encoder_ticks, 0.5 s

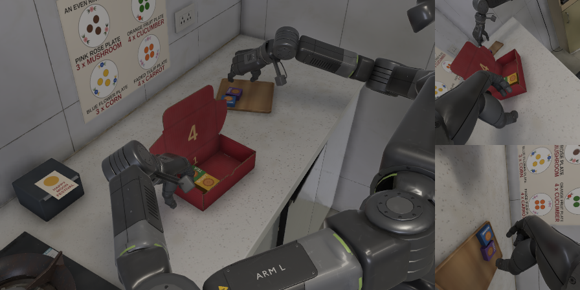R joints 57 48 -43 91 42 -63 -19, 628 -344 114, 37 -46 -81, 78 63 0, 34, tips 15 14 125, 15 80 126, 7 44 74, -10 40 66, -21 39 60. L joints 83 59 -80 100 117 -59 -49, 461 182 121, 2 -14 -99, -17 98 -14, 40, tips 15 -19 124, 24 -74 125, 6 -74 125, -10 -40 66, -21 -39 60. Torso joints 276. Base. Camera 14 676 777, 45 -65 -62, -82 -57 0
2694,2594,1558,3084,2523,1327,1828,34,15,14,125,15,80,126,7,44,74,-10,40,66,-21,39,60,2989,2718,1133,3182,3379,1382,1496,40,15,-19,124,24,-74,125,6,-74,125,-10,-40,66,-21,-39,60,276,0,0,2048

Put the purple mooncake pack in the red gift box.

2723,2531,1547,2979,2419,1307,1904,45,15,5,125,15,88,126,7,44,74,-10,40,66,-21,39,60,2989,2719,1133,3183,3379,1382,1496,40,15,-19,124,24,-75,125,6,-75,125,-10,-40,66,-21,-39,60,276,0,0,2048
